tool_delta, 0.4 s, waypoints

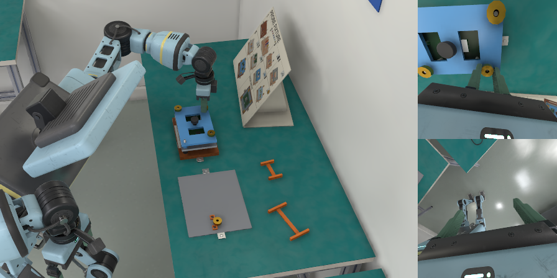R -287 990 620, 0 100 0, -29 0 -96, 110. L -12 1250 1451, 0 100 0, 8 0 100, 25. Base. Camera 1337, 0 70 72, 100 0 0

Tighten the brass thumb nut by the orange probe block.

R500500500 L500501498500499500511 B500500500
